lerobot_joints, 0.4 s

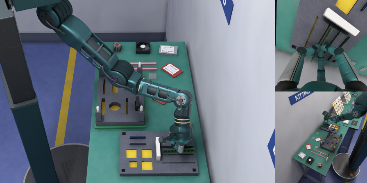R joints 47 45 45 -34 -77 -109, 418 -440 64, 3 5 -100, 41 91 6, 0, tips 0 -10 153, 6 3 151, -6 4 151. Torso joints 731. Base. Camera -128 -1233 1351, 29 64 -71, 92 -40 1
{"j1.pos": 47.1, "j2.pos": 45.3, "j3.pos": 45.5, "j4.pos": -34.3, "j5.pos": -76.9, "j6.pos": -109.2, "grip.pos": 0, "thumb_x.pos": 0.0, "thumb_y.pos": -10.2, "thumb_z.pos": 152.6, "index_x.pos": 5.8, "index_y.pos": 3.3, "index_z.pos": 151.5, "middle_x.pos": -6.2, "middle_y.pos": 3.6, "middle_z.pos": 151.3, "t1.pos": 731.0, "forward.pos": 0.0, "left.pos": 0.0, "turn_left.pos": 0.0}

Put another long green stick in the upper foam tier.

{"j1.pos": 47.2, "j2.pos": 45.9, "j3.pos": 42.1, "j4.pos": -34.7, "j5.pos": -74.6, "j6.pos": -107.6, "grip.pos": 0, "thumb_x.pos": 0.0, "thumb_y.pos": -0.6, "thumb_z.pos": 147.7, "index_x.pos": -4.7, "index_y.pos": -2.6, "index_z.pos": 144.9, "middle_x.pos": 4.3, "middle_y.pos": -2.3, "middle_z.pos": 144.7, "t1.pos": 730.9, "forward.pos": 0.0, "left.pos": 0.0, "turn_left.pos": 0.0}
